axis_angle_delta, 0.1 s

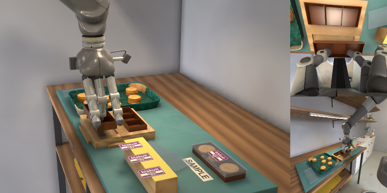R 490 31 99, 0 -2 -100, -4 -100 2, 49, tips 0 -36 176, 30 118 163, 0 36 178, -30 126 156. Base. Camera 225 -897 467, 38 86 -33, 91 -40 0

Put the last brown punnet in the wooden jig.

position: 1.0 1.7 -1.8; rotation: 0.89 -0.45 0.00 1.1; gripper: 3.4; thumb: 0.0 0.2 -0.1; index: 0.0 0.3 -0.3; middle: 0.0 -0.3 -0.1; ring: 0.0 0.2 -0.2
base: 0.0 0.0 0.0
